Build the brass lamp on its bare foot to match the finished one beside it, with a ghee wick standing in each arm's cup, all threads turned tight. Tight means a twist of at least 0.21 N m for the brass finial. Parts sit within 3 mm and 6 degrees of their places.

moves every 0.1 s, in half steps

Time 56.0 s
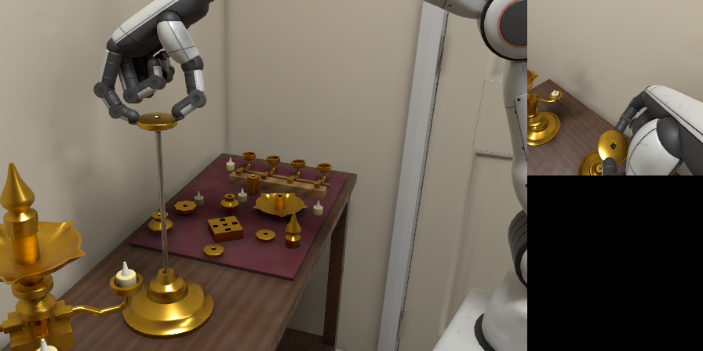C524 R465565446513593465402516508029t522531660i523600660m509564589r486561580l469560572e586526445

R503522501
R503550501
R502578499
R503590501
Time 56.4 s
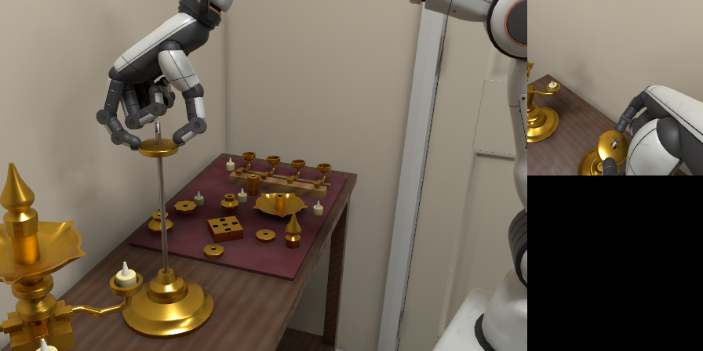C524 R465578446513593465402517508029t522531660i523600660m509564589r486561580l469560572e588526445

R503602501t503522492i502484495
R503600501
R503600501
R503600501
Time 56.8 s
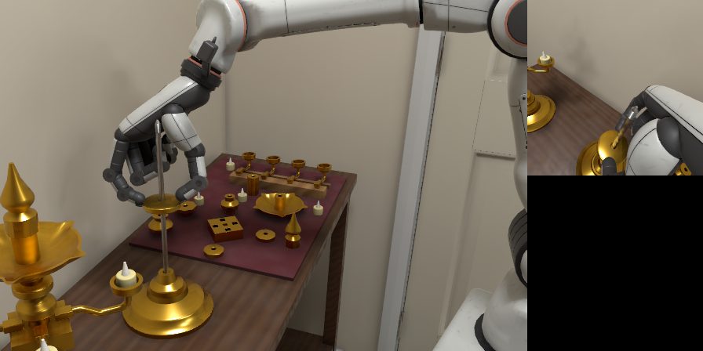C524 R465601446513593465402517508029t523531660i523600660m509564589r486561580l469560572e588526445

R503598501
R503600501
R502588499
R503574501
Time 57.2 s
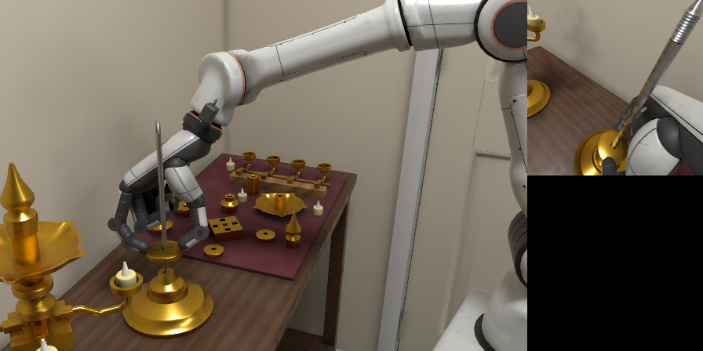C524 R465622446513593465402517508029t523531660i523600660m509564589r486561580l469560572e585527446

R503550501
R503528501
R502508499
hold
